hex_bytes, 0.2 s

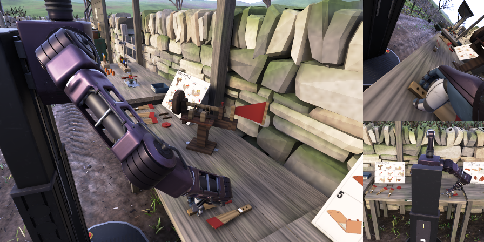R 66 602 512, 0 100 0, -44 0 90, 32, tips 13 17 104, 20 62 105, 6 62 105, -8 34 56, -18 33 50. Base. Camera 617, 1 44 90, 100 -3 0

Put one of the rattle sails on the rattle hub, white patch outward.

800800800800800800B898008427FF8017BD8038007BF800800800800800800800800800800
